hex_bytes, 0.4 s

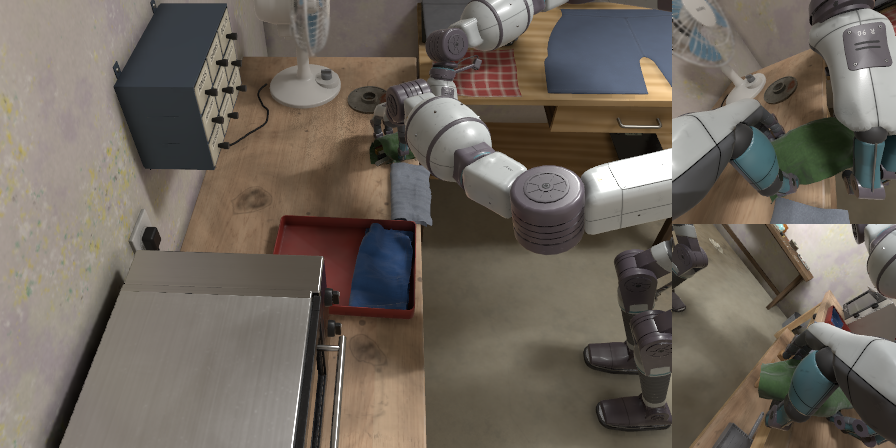R 218 1041 1232, -26 97 -1, 8 1 -100, 96, tips 21 -1 153, 30 116 155, 6 116 154. L 107 1013 1198, 5 100 1, 43 -1 -90, 58, tips 21 -16 153, 30 -95 155, 5 -94 155. Base. Camera 1855, -3 74 67, 100 4 0

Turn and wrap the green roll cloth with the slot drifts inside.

8008008008008008003188008008008008008008008008008237DC80580680091AA1F800800800800800800800800800800800800
